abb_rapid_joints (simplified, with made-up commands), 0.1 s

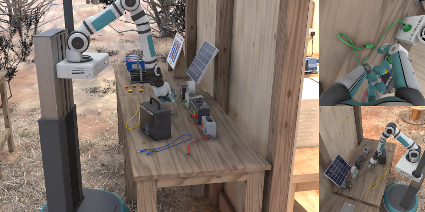R joints -14 47 121 126 21 -100, 530 190 89, 30 37 -88, 95 -22 24, 46, tips 0 32 91, 33 -11 147, 20 28 146, -16 22 108, 18 6 106. Torso joints 872. Base. Camera 848 -2126 897, -15 93 -33, 99 16 -1
MoveAbsJ [-13.8,47.3,121.3,125.7,20.5,-100.2], v10, fine, tool0;
g_MoveTo 46.1;
Set_thumb [0.0,31.7,90.9];
Set_index [32.7,-10.9,146.6];
Set_middle [20.5,27.7,146.4];
Set_ring [-16.1,21.7,107.9];
Set_little [18.3,5.6,105.8];
Set_torso [872.0];
Set_base [0.0,0.0,0.0];

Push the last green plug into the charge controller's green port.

MoveAbsJ [-14.2,49.5,121.6,134.1,23.1,-98.6], v400, fine, tool0;
g_MoveTo 43.8;
Set_thumb [0.0,27.9,100.7];
Set_index [32.8,-10.9,146.5];
Set_middle [19.9,27.9,146.3];
Set_ring [-16.1,21.8,107.9];
Set_little [23.4,7.9,91.2];
